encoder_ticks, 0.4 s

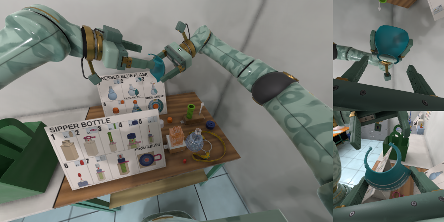R joints 92 21 -68 55 -72 102 -118, 549 -22 1203, -32 87 -38, 88 42 22, 90. L joints 94 42 -66 113 96 -51 14, 516 19 1267, 46 -81 -37, 89 40 23, 85. Torso joints 353. Base. Camera 143 -9 1391, 70 -8 -71, -12 -99 0
3091,2284,1278,2679,1226,3214,706,90,3123,2529,1294,3332,3145,1464,2213,85,353,0,0,2048

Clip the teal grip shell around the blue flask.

3091,2286,1278,2681,1226,3215,705,80,3125,2526,1293,3332,3142,1462,2217,85,353,0,-2,2038
